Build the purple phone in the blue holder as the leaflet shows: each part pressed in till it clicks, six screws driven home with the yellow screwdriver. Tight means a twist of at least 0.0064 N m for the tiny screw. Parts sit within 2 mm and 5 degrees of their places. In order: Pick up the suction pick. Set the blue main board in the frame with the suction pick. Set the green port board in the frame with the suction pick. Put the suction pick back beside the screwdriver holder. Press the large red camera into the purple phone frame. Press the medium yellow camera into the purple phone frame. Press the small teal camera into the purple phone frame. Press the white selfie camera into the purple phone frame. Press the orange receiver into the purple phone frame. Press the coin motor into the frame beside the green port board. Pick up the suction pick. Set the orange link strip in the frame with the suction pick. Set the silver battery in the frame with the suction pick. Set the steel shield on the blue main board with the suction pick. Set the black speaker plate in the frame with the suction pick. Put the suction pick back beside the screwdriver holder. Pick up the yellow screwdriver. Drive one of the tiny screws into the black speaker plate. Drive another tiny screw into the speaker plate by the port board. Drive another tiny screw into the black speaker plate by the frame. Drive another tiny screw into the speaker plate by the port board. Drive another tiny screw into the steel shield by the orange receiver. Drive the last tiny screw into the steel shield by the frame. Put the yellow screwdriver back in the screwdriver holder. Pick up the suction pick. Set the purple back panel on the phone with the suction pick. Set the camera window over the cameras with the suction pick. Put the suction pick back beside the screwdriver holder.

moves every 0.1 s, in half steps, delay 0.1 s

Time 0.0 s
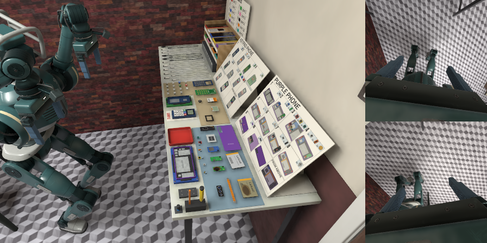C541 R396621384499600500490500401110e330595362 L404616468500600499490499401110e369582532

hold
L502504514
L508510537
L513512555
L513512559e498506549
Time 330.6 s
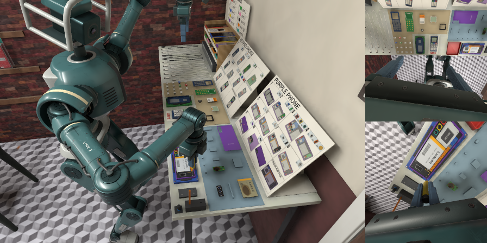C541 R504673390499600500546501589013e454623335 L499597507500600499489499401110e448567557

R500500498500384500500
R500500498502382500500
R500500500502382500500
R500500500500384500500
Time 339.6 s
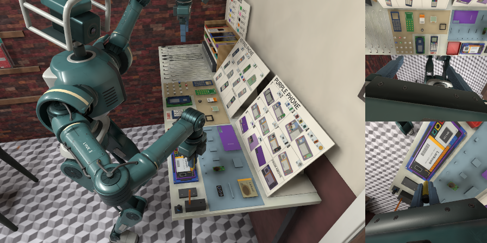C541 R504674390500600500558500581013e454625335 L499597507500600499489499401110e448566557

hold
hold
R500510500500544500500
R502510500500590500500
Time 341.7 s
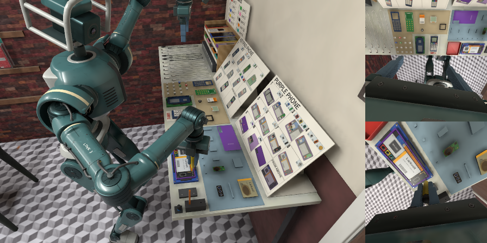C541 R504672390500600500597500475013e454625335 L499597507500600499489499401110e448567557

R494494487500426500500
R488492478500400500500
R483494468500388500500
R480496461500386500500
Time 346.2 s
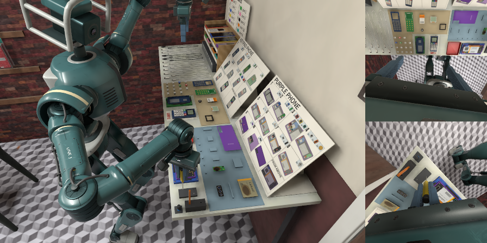C541 R495670376500600500404500526013e441622326 L499597507500600499489499401110e448567557

R506498576502392500500
R506500586502392500500
R505500596500392500500e564496548
R506500600500392500500
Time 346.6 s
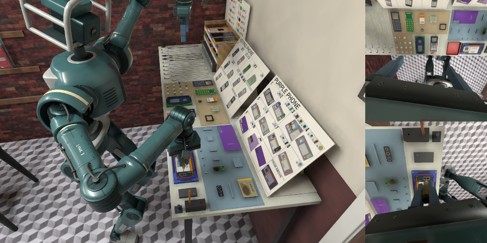C541 R496670390500600500409500458013e450623331 L499597506500600499489499401110e448567557

R508500600500392500500
R506500590502392500500
R505500580502390500500
R505500568500390500500
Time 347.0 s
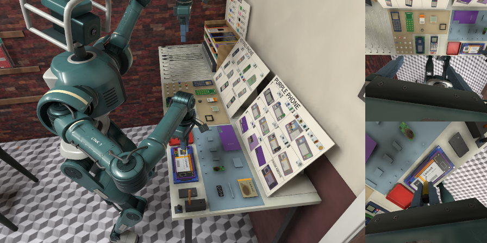C541 R497670411500600500467500406013e464623344 L499597507500600499489499401110e448567557

R503502558500392500500
R504504548500392500500
R504506536502394500500
R501506522502402500500
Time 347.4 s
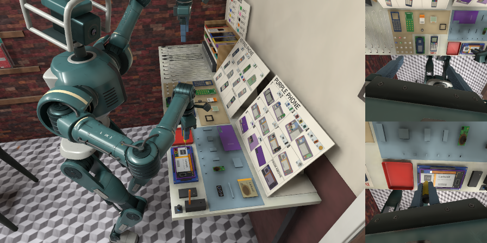C541 R498670423499600500545500411013e471623354 L499597507500600499489499401110e448567557

R500508512500416500500
R499506504500450498500
R500502500500482500500
hold
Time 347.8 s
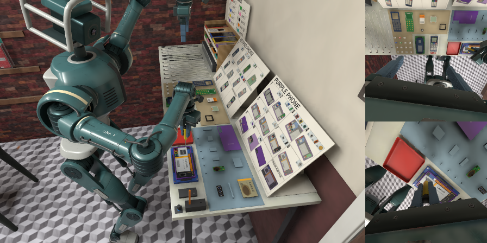C541 R498672427500600500587500452013e472624357 L499597507500600499489499401110e448567557

R500500500500500500500
R500500500
hold
hold
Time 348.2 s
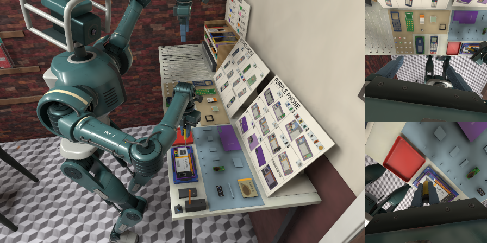C541 R498672427500600500588500452013e472624357 L499597507500600499489499401110e448567557

hold
R500502500
R500506498
R500508498
R500506500
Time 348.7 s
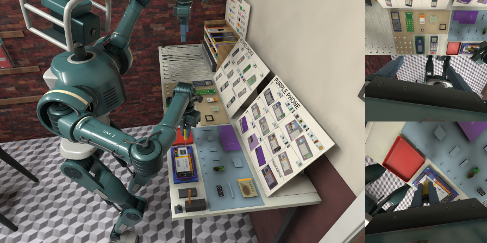C541 R498672427500600500588500452013e472624357 L499597507500600499489499401110e448567557

R500506500
R500508500
hold
hold
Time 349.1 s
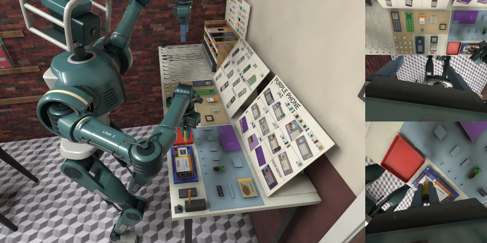C541 R498673426500600500588500452013e472624357 L499597507500600499489499401110e448567557

hold
hold
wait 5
R498506500
R498508500500508500500
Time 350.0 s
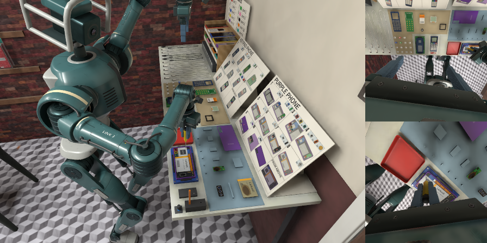C541 R498673426500600500588500452013e472624356 L499597507500600499489499401110e448567557

R498508500500548500500
R500508500500592502500
R500508500500616502500
R500508500500620502500
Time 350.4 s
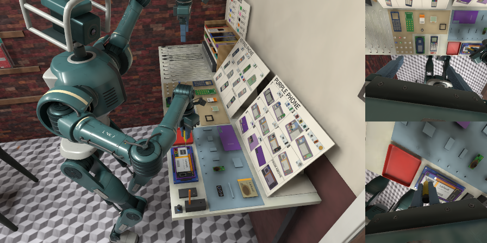C541 R498673426500600500567500425013e472625357 L499597507500600499489499401110e448567557

R500508500500620500500
R500508500500620500500
R500508500500620500500
R500508500502620500500
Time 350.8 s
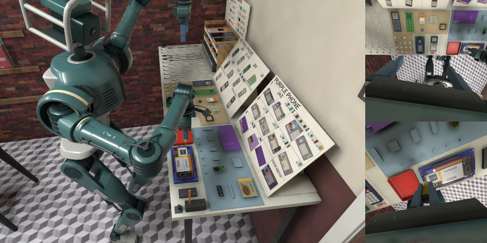C541 R498673426500600500475500403013e472627357 L499597507500600499489499401110e448567557

R500508500502622500500
R500508500500622500500
R500508500500620500500
R500508500500620500500e498504498
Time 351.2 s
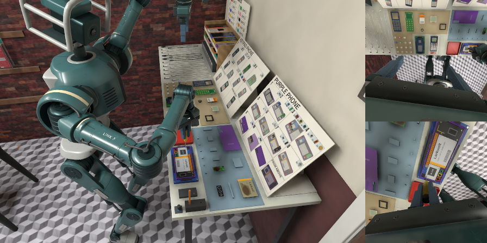C541 R498673426500600500409500458013e472628357 L499597507500600499489499401110e448567557

R500508498500620500500
R500508498500622500500
R498508500500622500500
R498508500498620500500
